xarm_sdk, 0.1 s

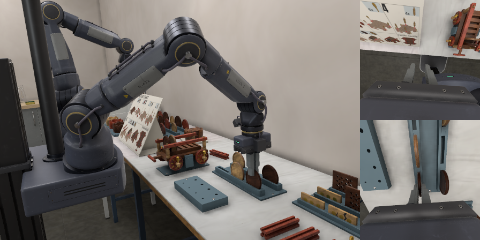R 525 -334 74, -1 0 -100, 100 0 -1, 7. L 319 263 292, 0 0 -100, -1 -100 0, 26. Base. Camera -44 -1048 440, 41 89 -20, 90 -43 -8
right.set_servo_cartesian([525.4, -333.5, 74.4, -179.7, 0.1, 89.7])
right.set_gripper_position(52)
left.set_servo_cartesian([319.0, 263.2, 292.0, -179.9, 0.0, -0.4])
left.set_gripper_position(199)
base.move(0.0, 0.0, 0.0)

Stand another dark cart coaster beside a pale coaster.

right.set_servo_cartesian([524.5, -330.8, 105.5, -180.0, 0.1, 89.8])
right.set_gripper_position(0)
left.set_servo_cartesian([318.8, 263.3, 292.0, -180.0, 0.0, -0.4])
base.move(0.2, 0.0, 0.0)
